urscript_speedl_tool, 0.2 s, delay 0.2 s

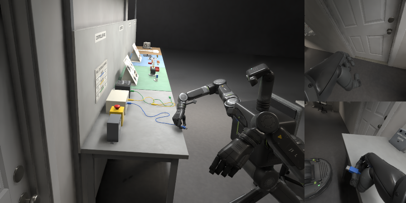R 266 718 1377, 27 93 -25, -58 -5 -81, 4, tips 18 33 107, 18 59 109, 7 44 64, -9 41 57, -21 41 52. L 249 468 609, -24 95 18, 72 5 69, 14, tips 17 -26 106, 17 -68 108, 6 -43 74, -10 -40 66, -22 -39 59. Base. Camera 1590, 3 36 93, 100 -7 0

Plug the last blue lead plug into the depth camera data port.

speedl(in_tool([0.002, 0.077, -0.095, -0.22, -0.03, 0.58]), a=5) # right
rq_move(255) # right
set_thumb([0.000, 0.000, 0.000]) # right
set_index([0.000, 0.000, 0.000]) # right
set_middle([0.000, 0.000, 0.000]) # right
set_ring([0.000, 0.000, 0.000]) # right
set_little([0.000, 0.000, 0.000]) # right
speedl(in_tool([0.000, 0.000, 0.000, 0.00, 0.00, 0.00]), a=5) # left
rq_move(218) # left
set_thumb([0.000, 0.000, 0.000]) # left
set_index([0.000, 0.000, 0.000]) # left
set_middle([0.000, 0.000, 0.000]) # left
set_ring([0.000, 0.000, 0.000]) # left
set_little([0.000, 0.000, 0.000]) # left
set_base([0.000, 0.000, 0.00])
